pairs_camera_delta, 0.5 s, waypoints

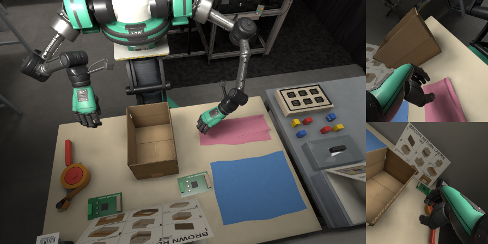R -319 -17 772, -1 51 86, 16 85 -51, 34, tips 15 22 124, 21 71 125, 4 71 125, -12 71 122, -27 74 109. L 113 15 964, 0 51 86, 95 -26 16, 33, tips 15 -23 125, 21 -71 125, 4 -71 125, -12 -72 122, -27 -73 110. Base. Camera 1711, 0 -51 -86

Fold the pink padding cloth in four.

R: position x=+0 y=+0 z=+0 thumb thumb_x=+0 thumb_y=+0 thumb_z=+0 index index_x=+0 index_y=+0 index_z=+0 middle middle_x=+0 middle_y=+0 middle_z=+0 ring ring_x=+0 ring_y=+0 ring_z=+0 little little_x=+0 little_y=+0 little_z=+0 | L: position x=+10 y=+23 z=+44 rotation rx=+0.1 ry=+3.5 rz=+6.5 thumb thumb_x=+0 thumb_y=+0 thumb_z=+0 index index_x=+0 index_y=+0 index_z=+0 middle middle_x=+0 middle_y=+0 middle_z=+0 ring ring_x=+0 ring_y=+0 ring_z=+0 little little_x=+0 little_y=+0 little_z=+0 | base forward=+0 left=+0 turn_left=+0.0
